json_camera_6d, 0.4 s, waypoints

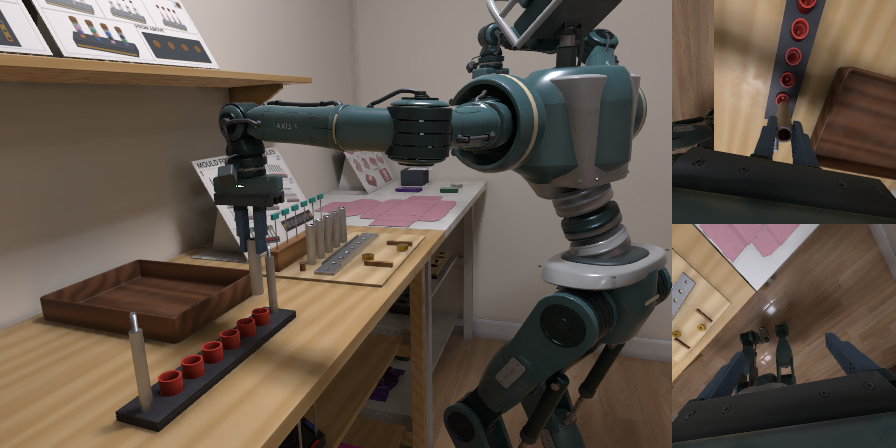R 440 -318 1412, 5 97 23, 80 -18 58, 110. L -143 37 853, 4 97 22, -92 -5 40, 21. Base. Camera 377, -5 -97 -23
{"right": {"position": [0.440, -0.318, 1.412], "rotation": [-0.603, -0.150, 0.784, 0.796, -0.177, 0.578], "gripper": 0.110}, "left": {"position": [-0.143, 0.037, 0.853], "rotation": [-0.398, 0.222, -0.890, -0.916, -0.049, 0.397], "gripper": 0.021}, "base": [0.000, 0.000, 0.000]}

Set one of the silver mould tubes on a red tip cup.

{"right": {"position": [0.440, -0.318, 1.412], "rotation": [-0.603, -0.150, 0.784, 0.796, -0.178, 0.578], "gripper": 0.110}, "left": {"position": [-0.141, 0.050, 0.854], "rotation": [-0.397, 0.222, -0.891, -0.917, -0.047, 0.397], "gripper": 0.010}, "base": [0.000, 0.000, 0.000]}
